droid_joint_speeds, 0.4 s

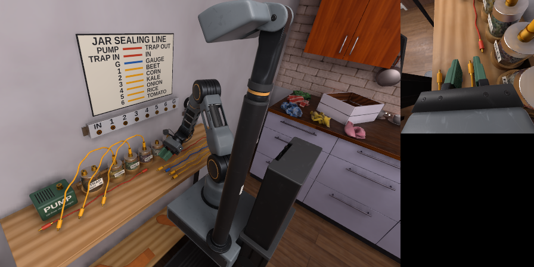R joints 23 37 119 57 70 23, 420 6 82, 2 85 -52, 100 -1 2, 26. Torso joints 541. Base. Camera -214 551 757, 51 -68 -53, -76 -65 10

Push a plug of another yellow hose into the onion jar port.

[-0.02, 0.07, -0.01, 0.05, -0.03, -0.04, 0.72, 0.000, 0.000, 0.000, 0.000]
